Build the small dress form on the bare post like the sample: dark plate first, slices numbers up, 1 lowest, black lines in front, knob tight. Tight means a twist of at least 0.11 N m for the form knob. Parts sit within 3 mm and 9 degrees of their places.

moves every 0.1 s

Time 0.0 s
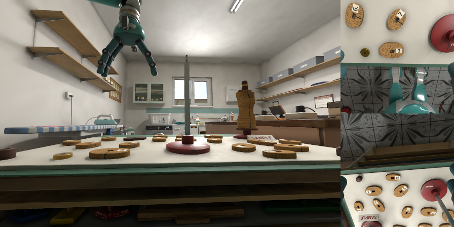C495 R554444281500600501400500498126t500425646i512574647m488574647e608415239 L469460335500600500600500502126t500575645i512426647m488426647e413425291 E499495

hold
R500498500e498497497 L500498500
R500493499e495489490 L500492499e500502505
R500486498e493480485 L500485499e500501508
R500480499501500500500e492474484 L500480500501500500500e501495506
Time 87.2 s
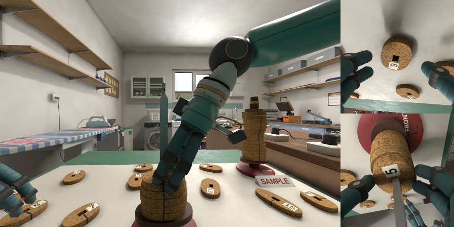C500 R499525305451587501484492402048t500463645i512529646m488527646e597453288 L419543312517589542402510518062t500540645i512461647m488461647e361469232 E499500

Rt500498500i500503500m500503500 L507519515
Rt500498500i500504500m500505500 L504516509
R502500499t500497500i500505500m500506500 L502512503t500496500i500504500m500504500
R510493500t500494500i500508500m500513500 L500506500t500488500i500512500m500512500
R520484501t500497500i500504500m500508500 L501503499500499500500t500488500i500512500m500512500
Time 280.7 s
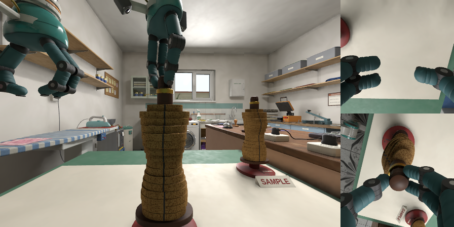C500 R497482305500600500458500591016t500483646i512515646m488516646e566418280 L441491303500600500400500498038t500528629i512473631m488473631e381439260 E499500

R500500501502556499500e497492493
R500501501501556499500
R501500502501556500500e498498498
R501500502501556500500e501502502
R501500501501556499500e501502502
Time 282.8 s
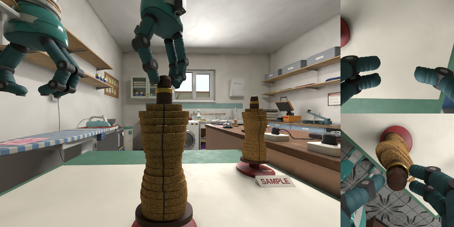C500 R496482305500600500562500578030t500475645i512523646m488523647e567420281 L441491303500600500400500498038t500528629i512473631m488473631e381439260 E499500

R501500500499445500500e504513510
R501500500499445500500
R500500499499444500500
R500501500498444500500e502513508
R500500501499444500500
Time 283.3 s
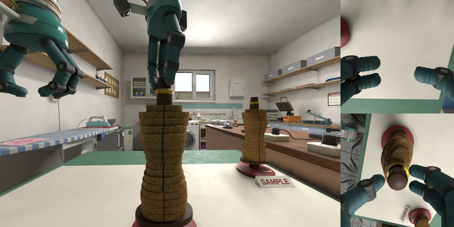C500 R497482305500600500454500589030t500475645i512523646m488523647e569427286 L441491303500600500400500498038t500528629i512473631m488473631e381439260 E499500

R500500500499444500500
R500499500499444500500e499511507
R500500501499444500500
R500500501499444500500
R500501500499445499500e498513507
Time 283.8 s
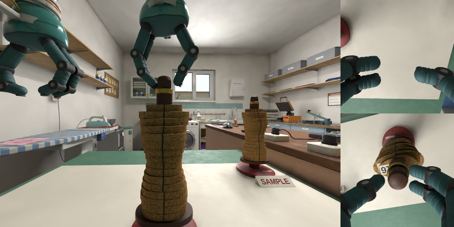C500 R497482305500600500400500503030t500475645i512523646m488523647e569435291 L441491303500600500400500498038t500528629i512473631m488473631e381439260 E499500

R500500500499445499500
R499500500499444500500e499510505
R499500501499444500500
R499499501499444500500
R500501501499444500500e499504503
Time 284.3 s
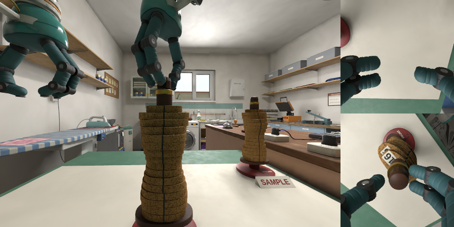C500 R497482306500600500439500421030t500475645i512523646m488523647e568442294 L441491303500600500400500498038t500528629i512473631m488473631e381439260 E499500

R499500500499444500500e500498499
R499499499499444500500
R499500500499445500500e499499500
R500501500499445500500
R500499500500444500500e498504502
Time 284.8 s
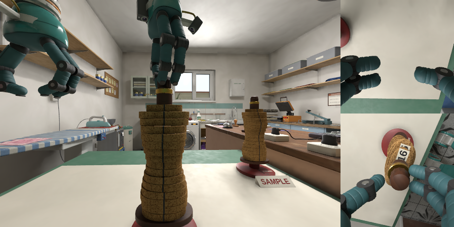C500 R497482306500600500548500412030t500475645i512523646m488523647e568442294 L441491303500600500400500498038t500528629i512473631m488473631e381439260 E499500

R499501499499444500500
R499500499499457500500
R500500500500479500500
hold
hold
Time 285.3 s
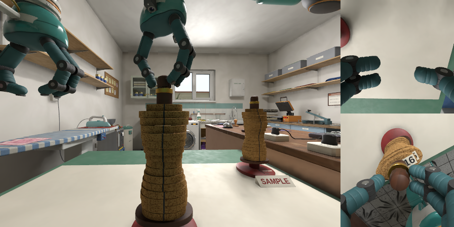C500 R496481305500600500590500456030t500475645i512523646m488523647e567445295 L441491303500600500400500498038t500528629i512473631m488473631e381439260 E499500

Rt500503500i500496500m500496500
Rt500510500i500490500m500495500
Ri500496500m500495500
Rt500504500i500499500m500495500
Rt500499500i500501500m500495500
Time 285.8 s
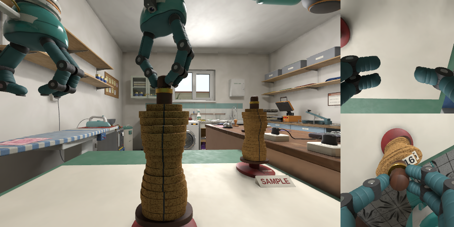C500 R496481305500600500590500456019t500482646i512518647m488518647e567445295 L441491303500600500400500498038t500528629i512473631m488473631e381439260 E499500

Rt500503499i500496499m500498499
Rt500507498i500493498m500496498
Rt500505499i500496499m500498499
R500500500500504500500t500505498i500496499m500497499
R500500500500523500500t500505498m500496499e501492497
R501500501501544500500t500506498i500495499
R501500501501554500500m500495498
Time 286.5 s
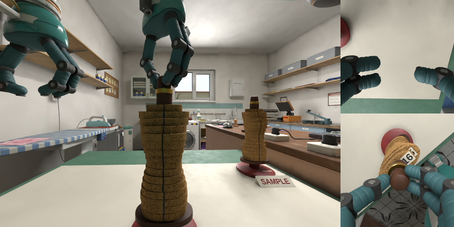C500 R497482306500600500570500428017t500483645i512517647m488518647e567443294 L441491303500600500400500498038t500528629i512473631m488473631e381439260 E499500

R501500500501556500500i500494498e502489496
R501500500501556500500t500507497
R501500500501556500500t500508497i500494498m500494498e501487494
R500500500501556500500
R500500500501556500500i500494498e503487493
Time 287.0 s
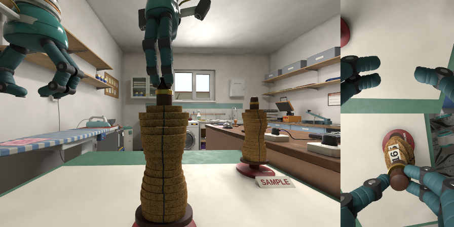C500 R497482305501600500472500404016t500483645i512517646m488517646e568437292 L441491303500600500400500498038t500528629i512473631m488473631e381439260 E499500

R500500500501556501500
R500500501501556500500
R500500501501556500500e500486492
R500500501502556500500
R500500500502556500500
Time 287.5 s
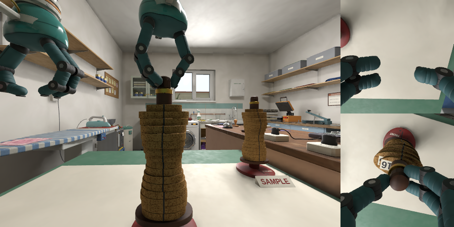C500 R497482305500600500403500477016t500483645i512516646m488517646e569430288 L441491303500600500400500498038t500528629i512473631m488473631e381439260 E499500

R500500500501552500500t500506498i500495499m500496499e499487492
R501500501500532500500t500502500i500499500m500499500
R500500502500511500500t500499500i500501500m500501500
Rt500498500i500502500m500502500
Rt500497500i500503500m500504500
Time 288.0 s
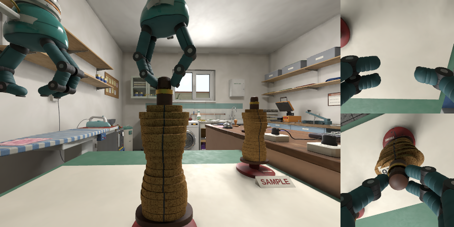C500 R497482305500600500404500527020t500481646i512518647m488518646e569426286 L441491303500600500400500498038t500528629i512473631m488473631e381439260 E499500

Rt500496500i500504500m500505500
Rt500496500i500504500
hold
hold
hold
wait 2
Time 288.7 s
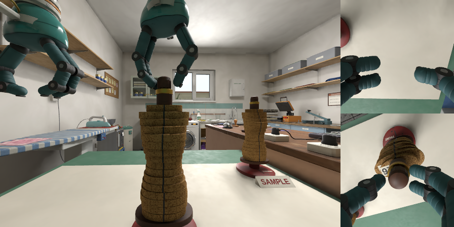C500 R497482305500600500404500526030t500476646i512523647m488523647e569426286 L441491303500600500400500498038t500528629i512473631m488473631e381439260 E499500

R500500498
R500500497500501500500t500505500i500495500m500496500
Rt500506500i500494500m500495500
Rt500506500i500494500m500495500
Rt500506500i500494500m500495500
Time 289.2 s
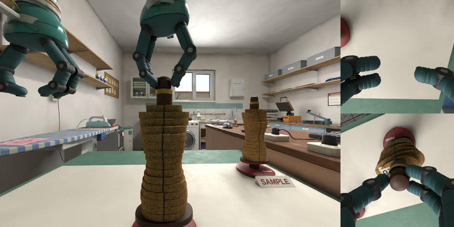C500 R497482305500600500404500527020t500482646i512519647m488519647e569426285 L441491303500600500400500498038t500528629i512473631m488473631e381439260 E499500

Rt500501500i500499500m500495500
Rt500506498i500495498m500497499
R500500500t500515493i500488495m500490496
Rt500524488i500481492m500483492
R500500500501503500500t500525487i500481492m500481492
R500503500501519500500i500481492
R500506500501537500500e497492495
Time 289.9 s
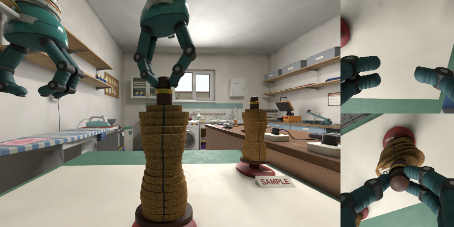C500 R497482304500600500408500538014t500485645i512515646m488516646e569426285 L441491303500600500400500498038t500528629i512473631m488473631e381439260 E499500

R500506500500545500500e498490493
R500506500500543500500i500482493e497490493
R500505500500528499500
R501505501500511499500
Ri500486494m500479491
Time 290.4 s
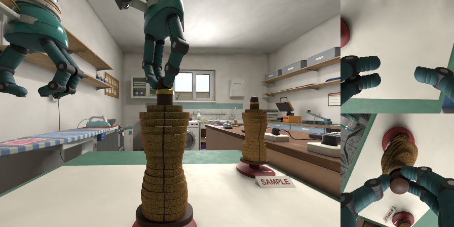C500 R496483304500600501443499582013t500485645i512512645m488518646e568421282 L441491303500600500400500498038t500528629i512473631m488473631e381439260 E499500

hold
R503505502499502499500
R503505502500509499500i500488495m500479492
R503505501500515499500
R503504501499512500500
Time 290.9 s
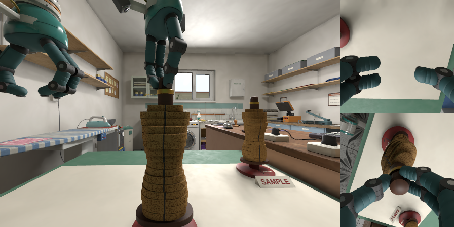C500 R496483304500600501453499588012t500485645i512511644m488518646e567420282 L441491303500600500400500498038t500528629i512473631m488473631e381439260 E499500

hold
Ri500490496m500476491
hold
Rt500517492i500492497m500482493
Rt500506498i500497499m500493498
Rt500499500i500501500m500501500
Rt500498500i500502500m500502500
R502504500t500497500i500503500m500502500
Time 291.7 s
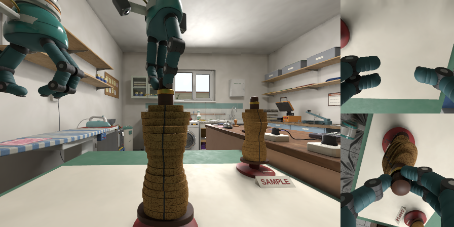C500 R496483304499600500457499590016t500485645i512513645m488522646e568420281 L441491303500600500400500498038t500528629i512473631m488473631e381439260 E499500

Rt500496500i500504500m500503500
Rt500494500i500508501m500503500
Rt500494500i500511502m500503500
Rt500496501i500512503m500501500
Ri500512504m500498501
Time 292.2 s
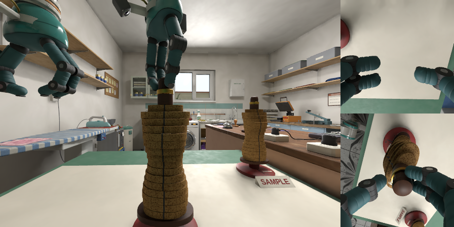C500 R497483304499600500457500590028t500477645i512519644m488526646e567421282 L441491303500600500400500498038t500528629i512473631m488473631e381439260 E499500

R501502501500497499500t500499501i500511504
R501499501500481499500t500499500i500511503m500498500
R500495501499463500500i500502501e502507505
R500495501499455500500i500496499e501508506
R500498500499457500500i500495499e502510507
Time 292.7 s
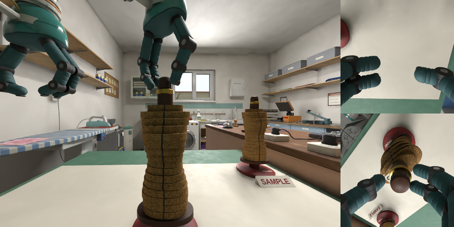C500 R497482305500600500421500562032t500476645i512527648m488523647e568423283 L441491303500600500400500498038t500528629i512473631m488473631e381439260 E499500

R500500500499474500500i500496499
R500500500500491500500
hold
hold
R501500502
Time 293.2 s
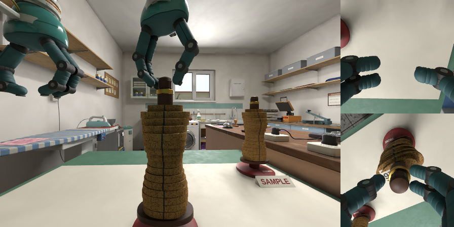C500 R497482304500600501409500541030t500476645i512523647m488523647e569425285 L441491303500600500400500498038t500528629i512473631m488473631e381439260 E499500

R501500504t500504500i500496500m500496500
Rt500505500i500495500m500495500
Ri500495500m500495500
Rt500505500i500495500m500495500
Rt500505500i500495500m500498500
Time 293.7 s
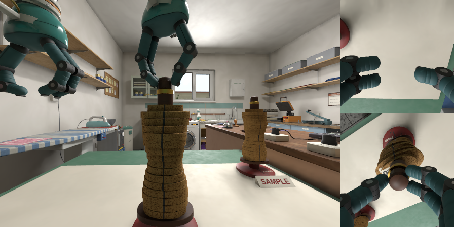C500 R497481305500600500409500542021t500481645i512518647m488519647e569425285 L441491303500600500400500498038t500528629i512473631m488473631e381439260 E499500

Rt500499500i500495500m500500499
Rt500501500i500499500m500498500
R500501500t500511496i500493497m500491497
Rt500520491i500487494m500484494
Rm500485495
R500500500500502500500t500519492i500487495m500485495
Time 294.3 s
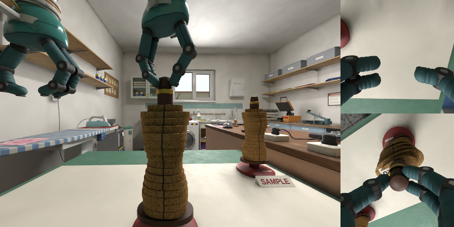C500 R497482305500600500409500542016t500483645i512515646m488517646e569425285 L441491303500600500400500498038t500528629i512473631m488473631e381439260 E499500

R500503500500512500500
R500506500500520500500t500519492
R500505500500515499500t500520491i500486495m500484494
Rt500522489i500485494m500482493
Rt500523488i500484494m500480492
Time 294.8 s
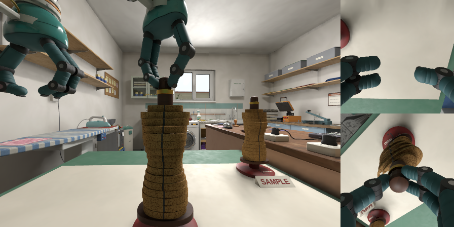C500 R497482305500600501420500559014t500484645i512513645m488516646e568424284 L441491303500600500400500498038t500528629i512473631m488473631e381439260 E499500

R501504500i500485494
R501504500499502500500
R501504500499509500500
R501504500500515499500e497495497
R501504500500512499500
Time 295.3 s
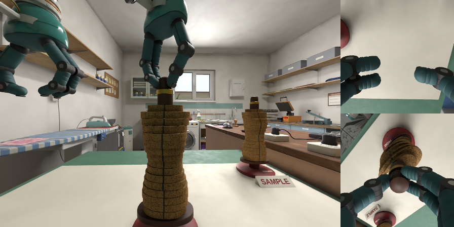C500 R497482305499600500425499566013t500484645i512513645m488517646e568423284 L441491303500600500400500498038t500528629i512473631m488473631e381439260 E499500

R501504501
hold
hold
R501504501500510499500
R501504501500517499500
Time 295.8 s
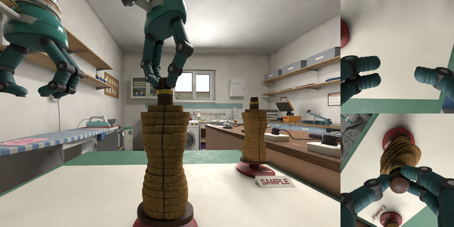C500 R497483305499600500433499574013t500484645i512512645m488518646e568423283 L441491303500600500400500498038t500528629i512473631m488473631e381439260 E499500

R502504501500513499500
Ri500489496m500477491
hold
hold
R502504502500509499500
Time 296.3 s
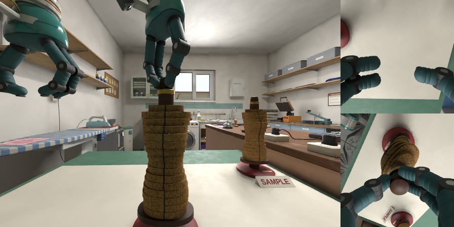C500 R497483305499600500442499581012t500485644i512509644m488518646e568422283 L441491303500600500400500498038t500528629i512473631m488473631e381439260 E499500

R502504502500517499500
R503504501499512499500i500492497m500477490
R503503501499505499500
Ri500494498m500476490e500498498
hold
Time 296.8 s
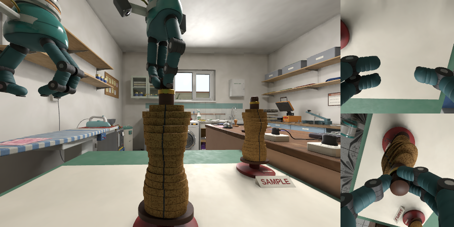C500 R497483305500600500456500590010t500486644i512508644m488519646e567421282 L441491303500600500400500498038t500528629i512473631m488473631e381439260 E499500

hold
Rt500517492i500496498m500481493
Rt500506498i500498499m500493498
Rt500499500i500501500m500501500
Rt500498500i500502500m500501500
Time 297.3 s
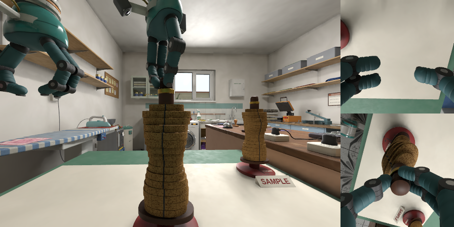C500 R497482305500600500456499590014t500485644i512510644m488521646e567420282 L441491303500600500400500498038t500528629i512473631m488473631e381439260 E499500

Rt500497500i500503500m500502500
Rt500496500i500504500m500503500
Rt500491501i500515502m500507500
Rt500492501i500518503m500507500
R502501501500500500500t500494501i500518502m500504500
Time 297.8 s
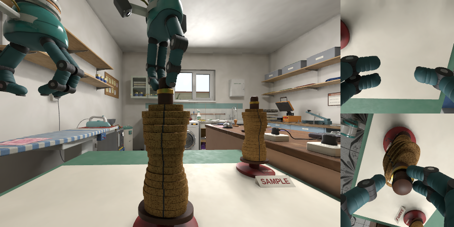C500 R497483305500600500456500590033t500476645i512523645m488528647e567420282 L441491303500600500400500498038t500528629i512473631m488473631e381439260 E499500

Ri500515502m500499500
R500499501t500494501i500507501m500501500
R499490500t500487500i500508500m500510500
R500480500t500488500m500510500
R504476500
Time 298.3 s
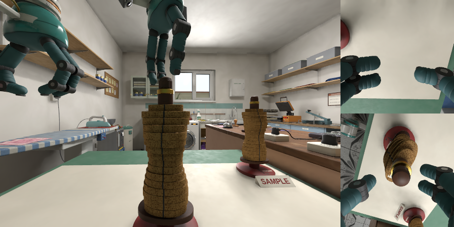C500 R497477305500600500456500590057t500463646i512537647m488536647e567419281 L441491303500600500400500498038t500528629i512473631m488473631e381439260 E499500

R510477500
R525481501e520494491
R540486502e534496488
R550493501e542502488
R553499501e545507487
